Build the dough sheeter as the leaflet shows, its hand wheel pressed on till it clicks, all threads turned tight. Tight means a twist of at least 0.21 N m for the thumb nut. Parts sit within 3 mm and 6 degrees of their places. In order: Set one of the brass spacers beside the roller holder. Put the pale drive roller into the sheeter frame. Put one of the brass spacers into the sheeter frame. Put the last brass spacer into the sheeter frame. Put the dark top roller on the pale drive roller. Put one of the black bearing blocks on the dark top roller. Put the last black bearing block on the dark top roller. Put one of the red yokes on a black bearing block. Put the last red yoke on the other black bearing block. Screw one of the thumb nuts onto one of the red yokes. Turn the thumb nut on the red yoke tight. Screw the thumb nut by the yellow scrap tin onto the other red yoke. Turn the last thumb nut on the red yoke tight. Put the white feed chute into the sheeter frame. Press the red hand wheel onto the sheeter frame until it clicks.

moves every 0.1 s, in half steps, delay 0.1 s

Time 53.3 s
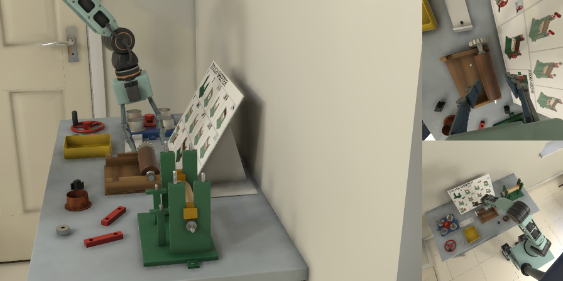C519 R454638641520598504596479517068e383509612

R500542494
R501550496500502500500
R501550497
R499546498
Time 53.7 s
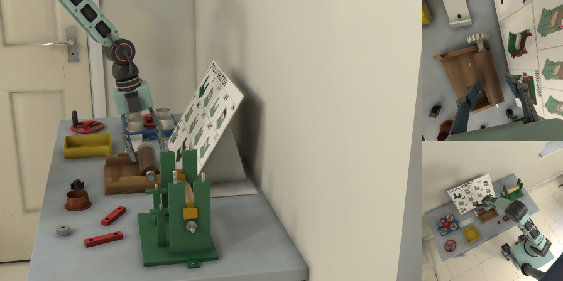C519 R454647639520598503597480516068e387514614

R500536500
R500524500500500500460
R500510500500500500460
R500502500500500500460
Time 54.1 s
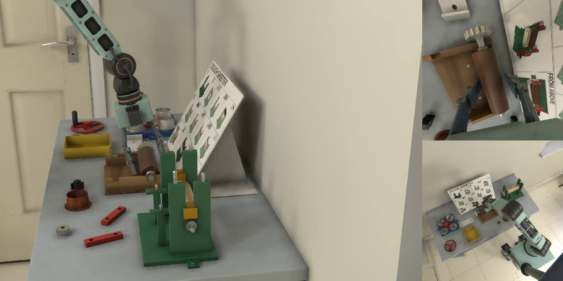C519 R454654639520598503597480516066e389517616

R500500500500500500460
R500500500500500500460
R500500500500500500490
R500498500500500500490
